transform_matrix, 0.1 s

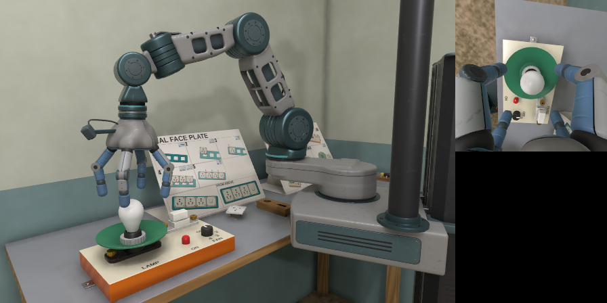R 473 320 185, 4 3 -100, 48 -88 -1, 117, tips 0 -68 157, 67 0 157, 0 67 157, -68 0 157. Base. Camera -25 831 374, 45 -88 -15, -89 -45 -2
matrix: 0.878 0.478 0.043 0.473 0.477 -0.879 0.029 0.320 0.052 -0.005 -0.999 0.185; gripper: 0.117; thumb: 0.000 -0.068 0.157; index: 0.067 0.000 0.157; middle: 0.000 0.067 0.157; ring: -0.068 0.000 0.157
base: 0.000 0.000 0.000

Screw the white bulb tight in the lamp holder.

matrix: 0.853 0.478 0.212 0.459 0.452 -0.878 0.161 0.303 0.263 -0.042 -0.964 0.210; gripper: 0.119; thumb: 0.000 -0.069 0.157; index: 0.069 0.000 0.157; middle: 0.000 0.069 0.157; ring: -0.070 0.000 0.157
